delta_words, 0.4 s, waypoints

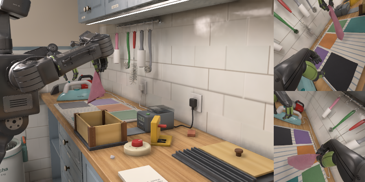R -224 144 1539, 8 99 12, 31 -14 94, 0, tips 16 46 121, 21 57 125, 4 57 124, -12 53 122, -28 55 110. L -443 216 1755, 4 100 0, -100 4 5, 30, tips 15 -24 124, 21 -69 125, 4 -70 125, -12 -70 122, -28 -72 109. Base. Camera 406, 0 17 99, 100 1 0

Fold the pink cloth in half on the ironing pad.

R right 37 down 10 near 27 tipnear 2 cw 1 tipright 5t501511495i499490496m500499499r500501500l500500500 L right 0 tipaway 0 close 1t500500500i500500500m500500500r500499500l500500500 B500500500
